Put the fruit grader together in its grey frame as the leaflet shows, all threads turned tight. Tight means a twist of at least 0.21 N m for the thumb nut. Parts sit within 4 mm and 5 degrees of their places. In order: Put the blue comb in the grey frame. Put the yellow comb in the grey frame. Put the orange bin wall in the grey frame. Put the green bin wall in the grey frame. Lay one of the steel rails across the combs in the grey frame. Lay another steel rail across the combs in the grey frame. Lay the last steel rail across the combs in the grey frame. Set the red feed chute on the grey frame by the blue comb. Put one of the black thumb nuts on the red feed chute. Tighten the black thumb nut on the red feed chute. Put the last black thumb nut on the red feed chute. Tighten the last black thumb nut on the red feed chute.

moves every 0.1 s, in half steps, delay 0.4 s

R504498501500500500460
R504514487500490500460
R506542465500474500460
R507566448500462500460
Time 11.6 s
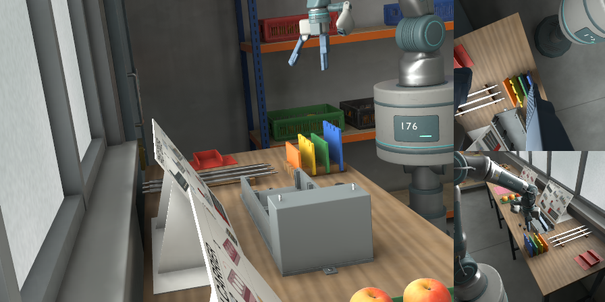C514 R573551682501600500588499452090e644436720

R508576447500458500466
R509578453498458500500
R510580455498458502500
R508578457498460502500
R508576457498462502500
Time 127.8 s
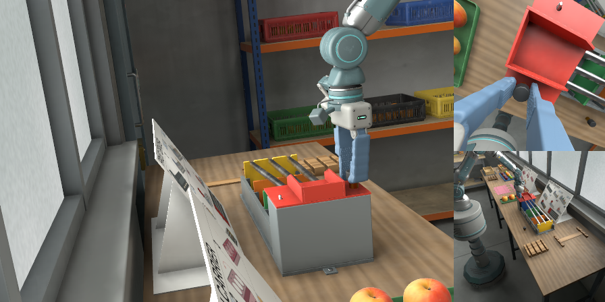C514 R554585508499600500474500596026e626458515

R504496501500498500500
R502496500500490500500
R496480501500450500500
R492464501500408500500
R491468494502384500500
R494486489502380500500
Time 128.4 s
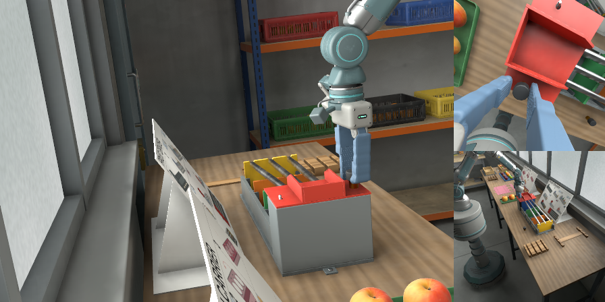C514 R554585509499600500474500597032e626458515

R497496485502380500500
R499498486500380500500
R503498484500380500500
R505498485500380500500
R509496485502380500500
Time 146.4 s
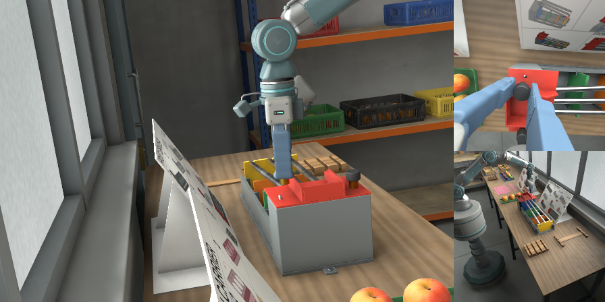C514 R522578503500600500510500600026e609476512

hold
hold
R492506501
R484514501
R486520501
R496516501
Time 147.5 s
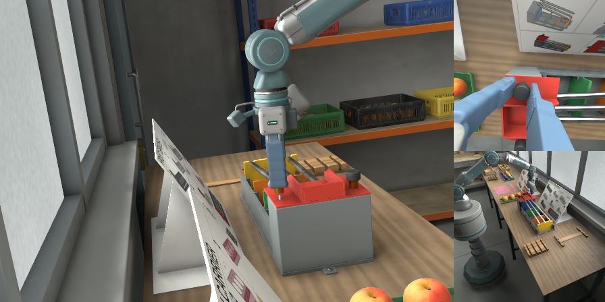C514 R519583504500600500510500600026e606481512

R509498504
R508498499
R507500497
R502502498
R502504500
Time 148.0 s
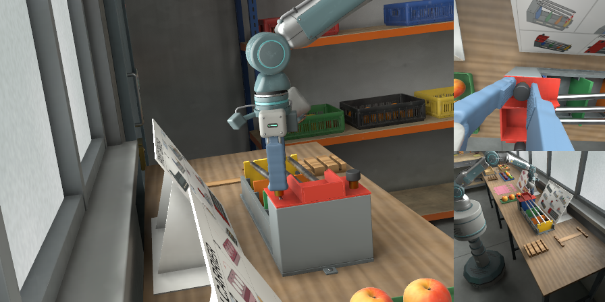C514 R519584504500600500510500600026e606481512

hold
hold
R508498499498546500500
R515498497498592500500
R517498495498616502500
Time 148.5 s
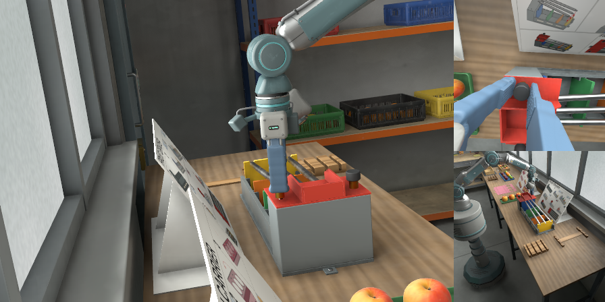C514 R519585503500600500510500600026e606481512

R516498493498616502500
R514498490498616502500
R510498488496616501500
R508498487496616501500
R506498487496616501500
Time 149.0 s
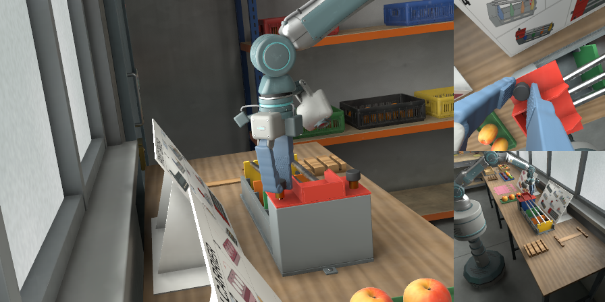C514 R521585503499600501567500574026e607480511

R503498486498616502500
R500498488498618502500
R498498487498618502500
R496498489497616504500
R493498493497616504500
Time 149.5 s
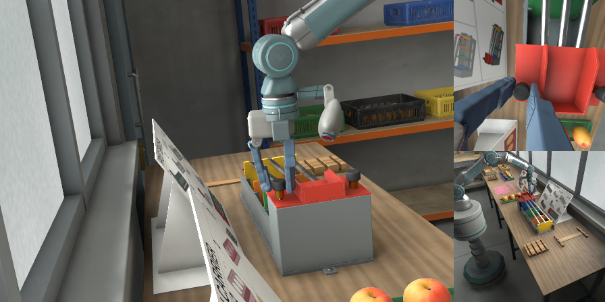C514 R522585499500600501598500480026e608479510

R493498495498616502500
R492498497498618502500
R492498499500610502500
R498498500500570502500
R502498500498528502500
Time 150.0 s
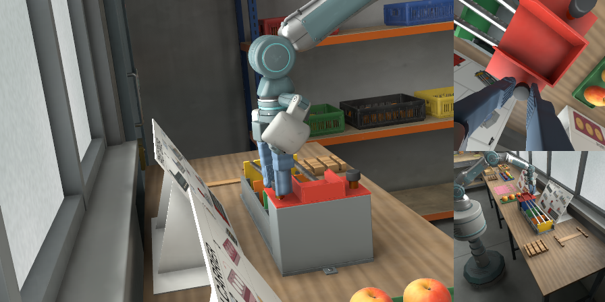C514 R519585497500600500532500405026e606481509

hold
hold
R506498499500500500510
R506498499500500500506
hold
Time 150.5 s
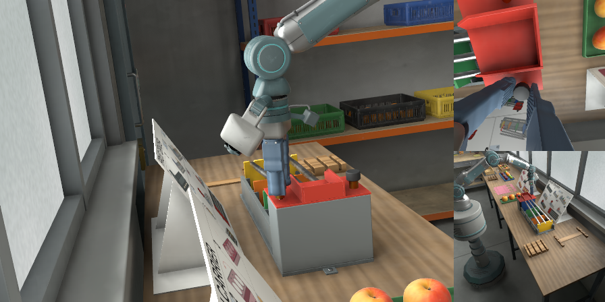C514 R517585497499600500469500405026e605483509

R502496500498498500500
R502492500498492500500
R509476498500454500500
R515460497500412500500
R519466497500388500500
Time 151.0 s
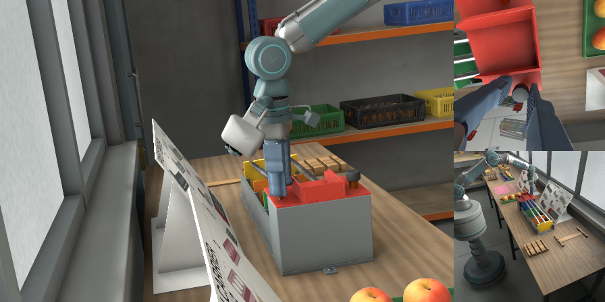C514 R518585497500600501469500405032e605483508

R517486505502382500500
R515498509502382500500
R514498511502384498500
R512496514500384498500
R511496516500384498500
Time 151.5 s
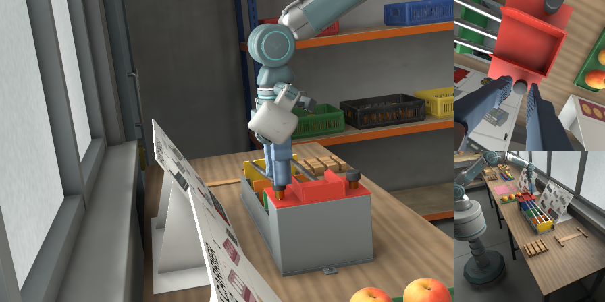C514 R520580496500600500531500405032e608479508

R507498516500384500500
R503498515502384500500
R501500516502382500500
R499504516502382498500
R495512515502384498500
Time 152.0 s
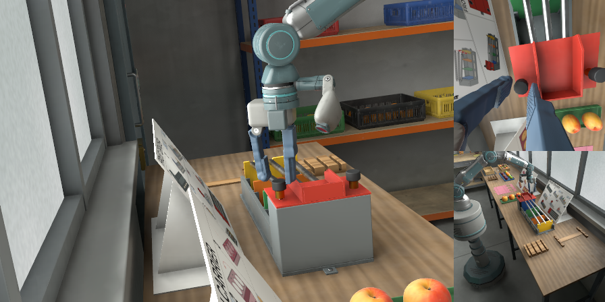C514 R523580499500600500598500480032e609477510

R492518511502384500500
R488518508500384500500
R491512506500392500500
R495506503500430500500
R500500500500472502500
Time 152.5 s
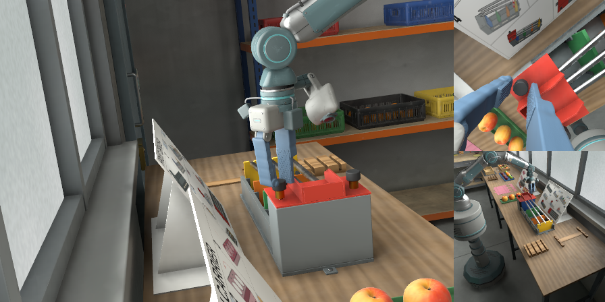C514 R521582503500600500566500575032e608478512

hold
hold
R504496501502500500468
R504496499500508500500
R509496496500546500500
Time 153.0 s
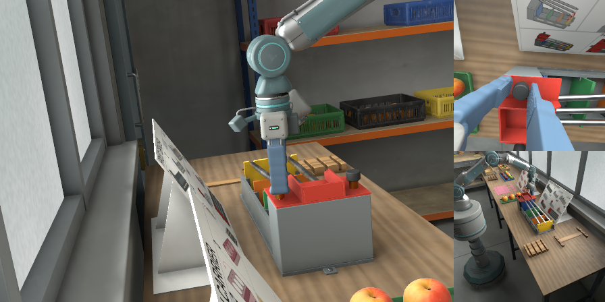C514 R519585504500600500509500600032e606481512

R513496494500590500500
R516496493498612502500
R514496490498616502500
R512496490498618502500
R510496488498618502500
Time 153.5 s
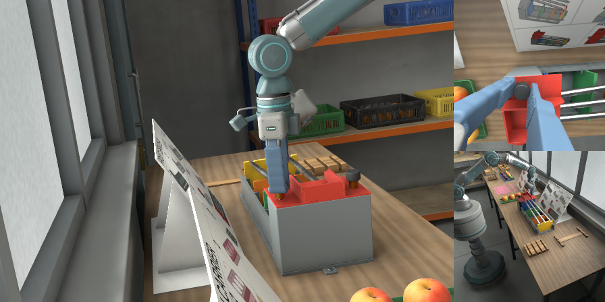C514 R520585503500600501530499595026e606481512

R506496487496616501500
R504496487496616501500
R502496488498616502500
R500496488498616502500
R498496489497616504500
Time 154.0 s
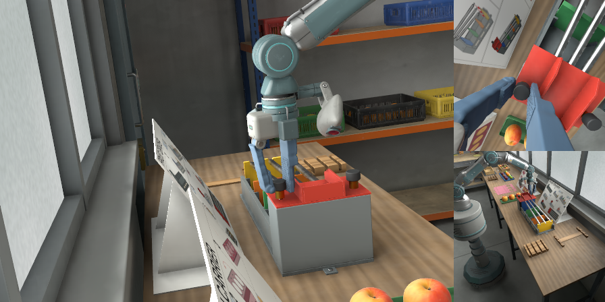C514 R522585501500600501598500521026e608479510

R496496491499618504500
R493496495500618502500
R492496497500616502500
R492496499500616502500
R494496501500610502500
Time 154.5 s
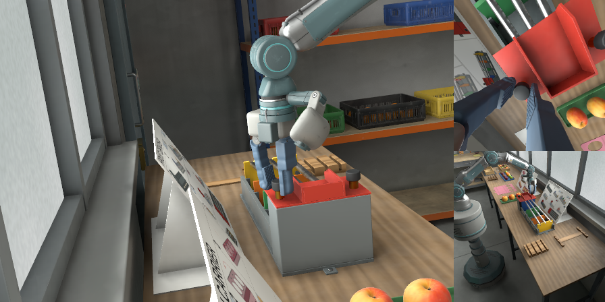C514 R520585497500600500568500426026e607480509

R498496502500572502500
hold
hold
R506496499500500500500
hold
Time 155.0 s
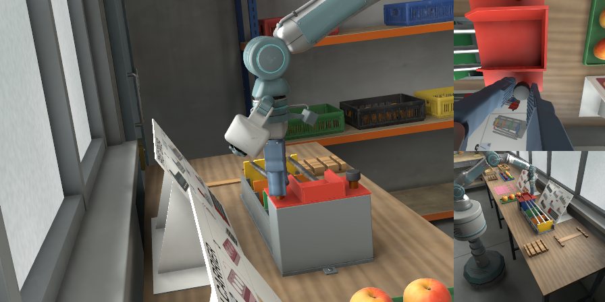C514 R517585497500600500475500403026e605483509

R506496499500500500510
R506496499500500500506
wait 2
R504494501500492500500
R509478498500452500500
R513462494500410500500
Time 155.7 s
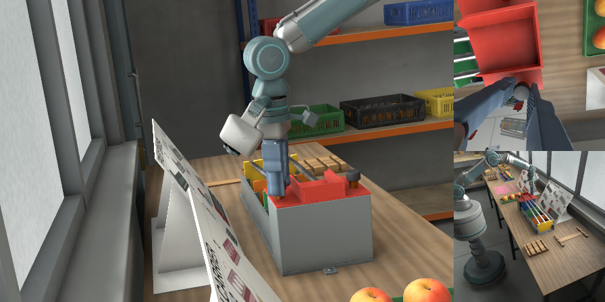C514 R517585497499600500469500405027e605483508

R519466497500388500500
R519486506500384498500
R516498511500384498500
R514500513502384498500
R512496512502384500500
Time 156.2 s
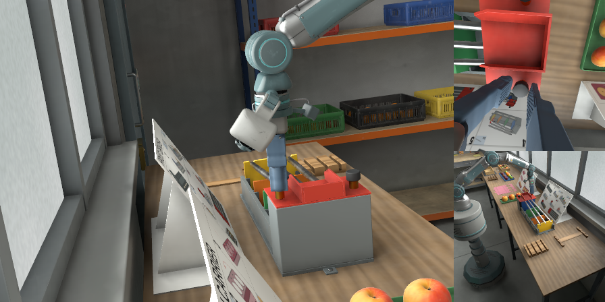C514 R519581496499600500501500400032e607481508

R510494514500382500500
R507496516500382500500
R505498517502384500500
R501500516502384498500
R499504516502384498500
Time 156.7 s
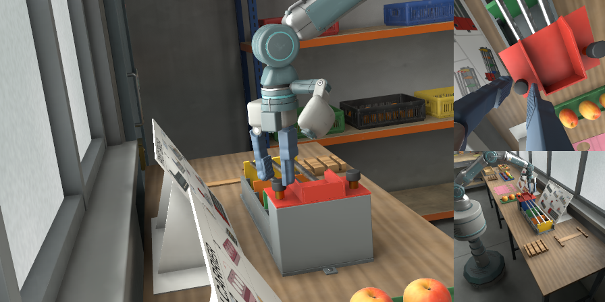C514 R522580498500600500587501450032e609477509

R494514513500384500500
R492518511500384500500
R490518508502384500500
R491514506502390500500
R493506503502430500500
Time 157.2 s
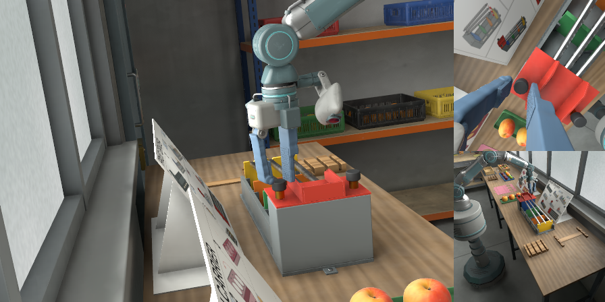C514 R522581502500600500586500551032e609477511

R500498502500472500500
hold
hold
R502498498500502502468
R505498497500508502500
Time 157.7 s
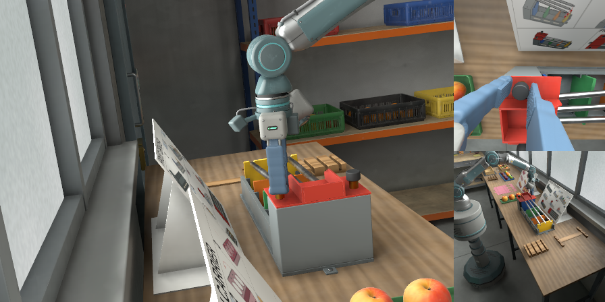C514 R519585504500600500512500599032e606481512

R509496496500546500500
R513496494500590500500
R516496493498612500500
R514496492498616502500
R512496490498616502500
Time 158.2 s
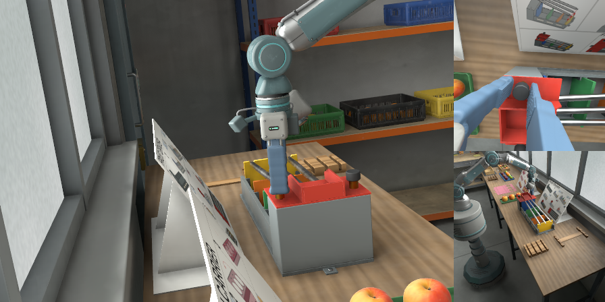C514 R519585504500600500511500599027e606481512

R510496488498616502500
R508496487496616501500
R504496487496618501500
R502496488498618502500
R500496488498616502500
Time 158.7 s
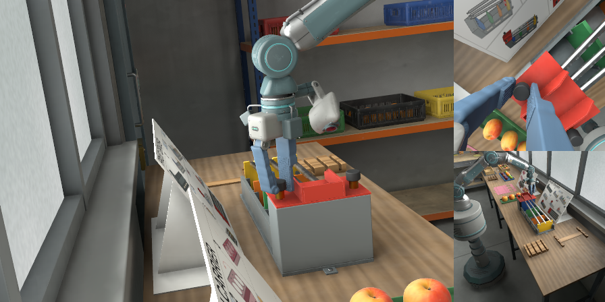C514 R521585502500600501586500551026e607479511

R498496489497616504500
R496496491499616504500
R493496493500618502500
R493496495500618502500
R492496499500616502500
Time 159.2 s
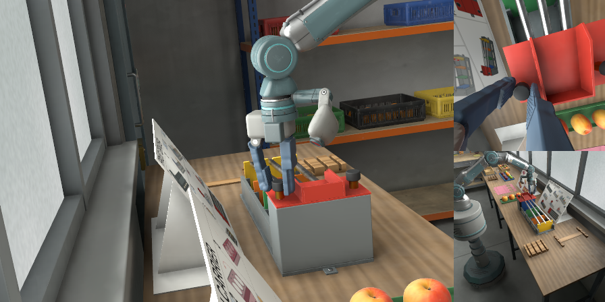C514 R521585498501600500587500451026e607480509

R494496501500608502500
R498496502500572502500
hold
hold
hold
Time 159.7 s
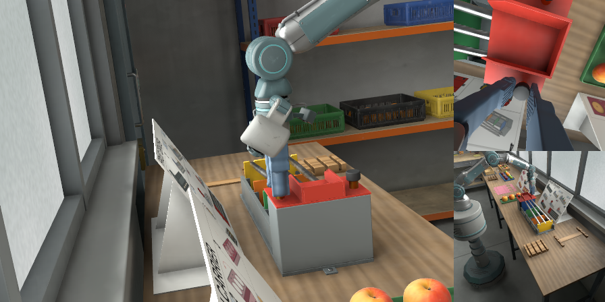C514 R518585497500600500501500400026e605483508

R506496499500500500510
R506496499500500500506
hold
hold
R504486501500474500500
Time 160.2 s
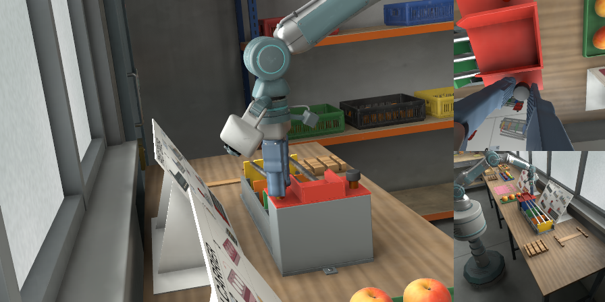C514 R517585497499600500470500405026e605483509

R511468496500430500500
R517462495500396500500
R520476502500384500500
R517492507500384498500
R514498511502384498500
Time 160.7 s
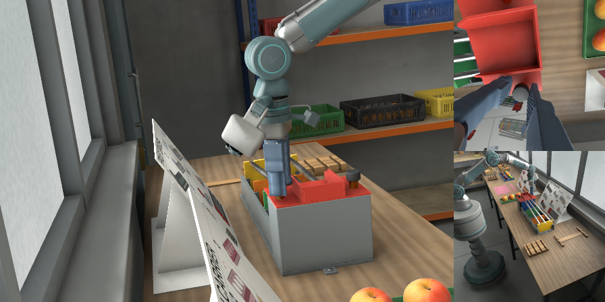C514 R518585497500600500475500403032e605483508

R514498513502384498500
R512496514500384500500
R509496516500384500500
R505496515502384500500
R503500515502382498500
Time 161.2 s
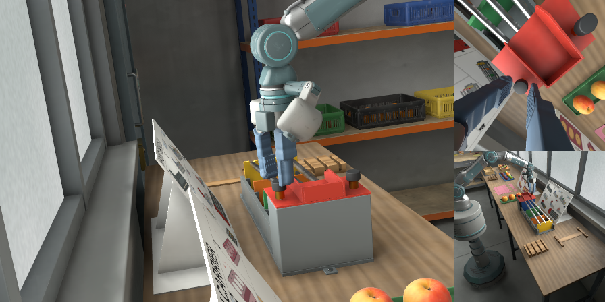C514 R521580497500600500567500426032e608478509

R499502516502382498500
R495508515500384500500
R493516515500384500500
R492518511502384500500
R489516506502384500500
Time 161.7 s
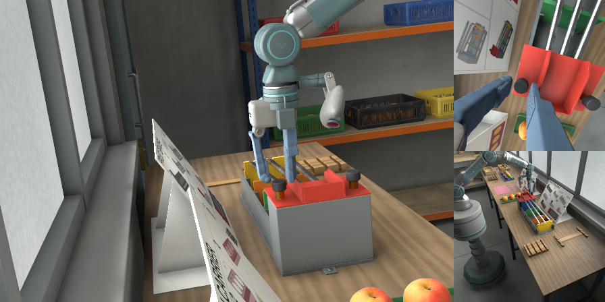C514 R523580501500600500598500522032e609476511

R491510502502408500500
R498502502500452500500
hold
hold
hold
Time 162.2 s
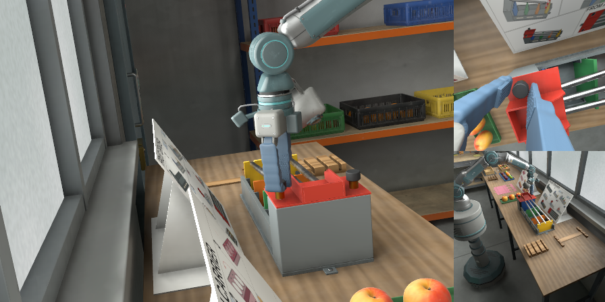C514 R520584504500600500530500595032e606480512

R502498498500500502468
R505498497500508502500
R511498496500548500500
R515496497500590500500
R516496493498612500500
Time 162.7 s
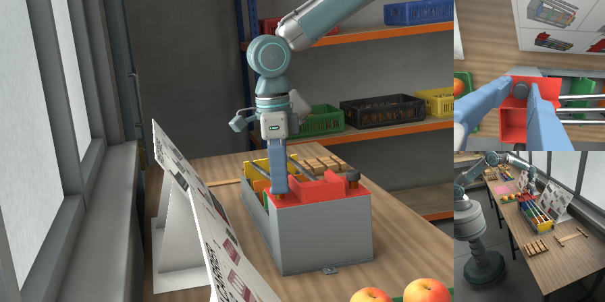C514 R519585504500600500510500600032e606481512

R514496490498616500500
R512496488498618502500
R510496488498618502500
R506496487496618501500
R504496487496616501500
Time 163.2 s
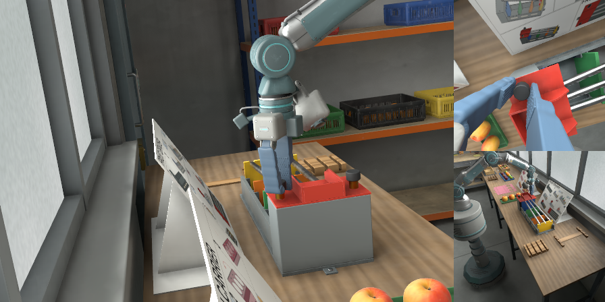C514 R521585503500600501558500582026e607480511

R503496486497616504500
R498496487497618504500
R496496489497618504500
R496496491498618502500
R493496493500618502500
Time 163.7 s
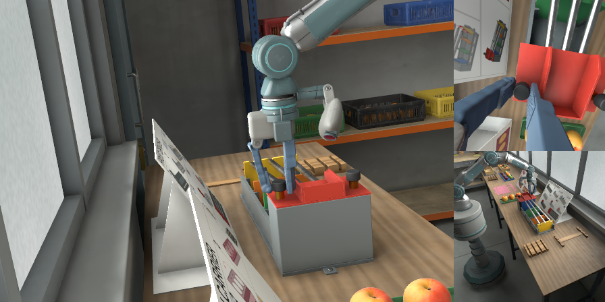C514 R522585500501600501600500491026e607480510

R492496497500618502500
R492496499500618502500
R494496501500610502500
R498496502500570502500
R502496500500528502500
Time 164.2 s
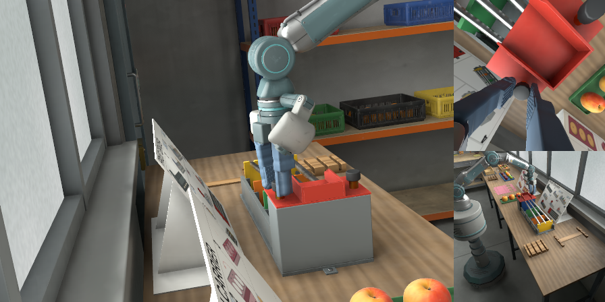C514 R519585497500600500541500409026e606482509

hold
hold
R506496499500500500510
R506496499500500500506
hold
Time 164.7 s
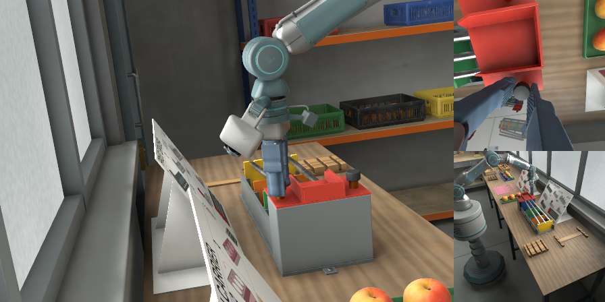C514 R517585497500600500470500404026e605484509

hold
R502494502500494500500
R509478498500454500500
R515462495500412500500
R519466497500388500500
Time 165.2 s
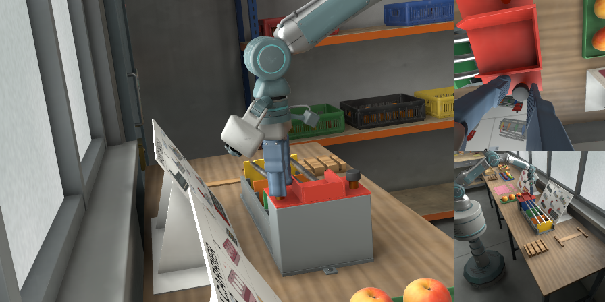C514 R518585497500600500470500405033e605484508

R520486504500384500500
R517498509500382500500
R514498513500382498500
R512496514502384498500
R510496514502384500500
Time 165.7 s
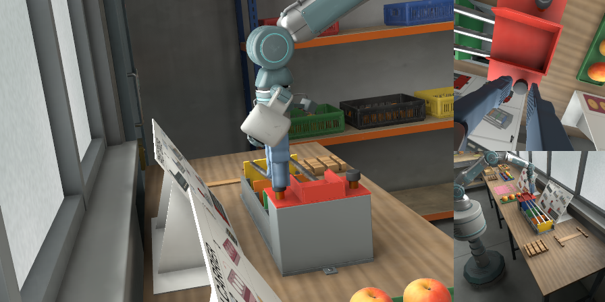C514 R520580496500600500521500402032e607480508

R508496514500384500500
R505496517500384500500
R501500516502384498500
R497504516502384500500
R496514513502382500500
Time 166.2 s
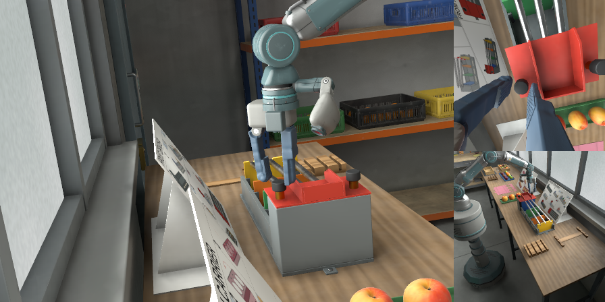C514 R522580499500600500595501470032e609477510

R492518513502382500500
R490518508502384500500
R491514506502392500500
R495506503500430500500
R500498502500472500500
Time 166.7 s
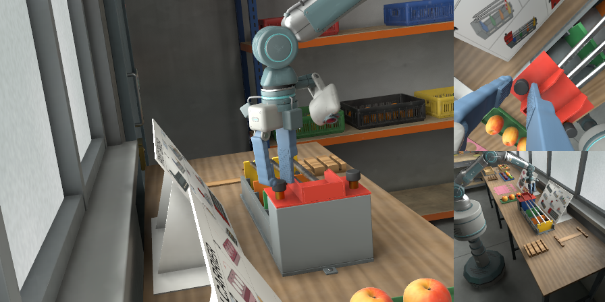C514 R521582503500600500574501568032e608478512

hold
hold
R502496498500502500468
R505496497500508500500
R509498496500546500500
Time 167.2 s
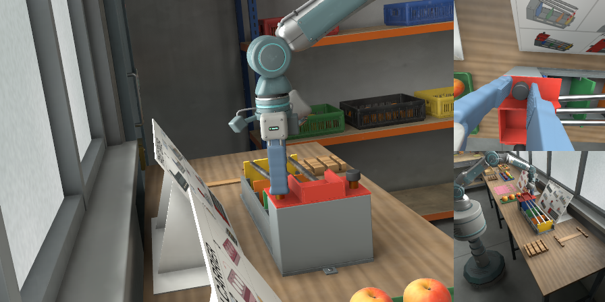C514 R519585504500600500509500600032e606481512

R513498494500590502500
R516498493500612502500
R514498490498616502500
R512498490496616501500
R510498488496618501500
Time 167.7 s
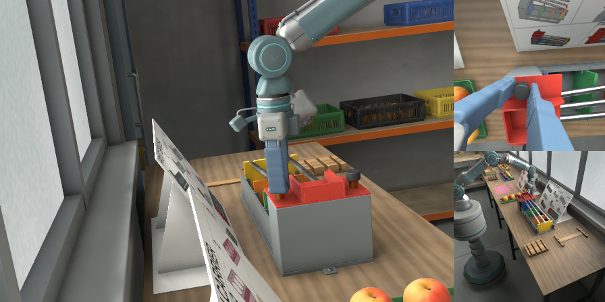C514 R520585503500600500531500595026e606481512

R506498487496616501500
R504498487498616502500
R502496488498616502500
R500496488498618502500
R498496489497616504500
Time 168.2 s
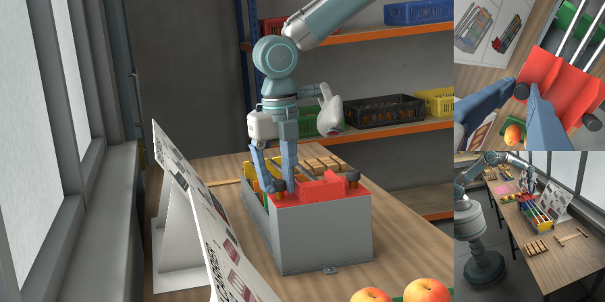C514 R522585501500600501598500521026e607479510

R496496491497616504500
R493496495500618502500
R492496497500618502500
R492496499500616502500
R494496501500608502500
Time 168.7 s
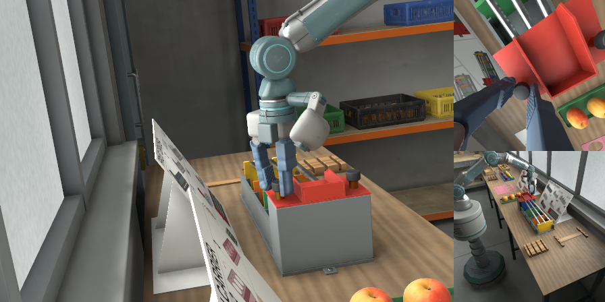C514 R520585497500600500568500426026e607480509

R498496502500572502500
hold
hold
hold
R506496499498500500510
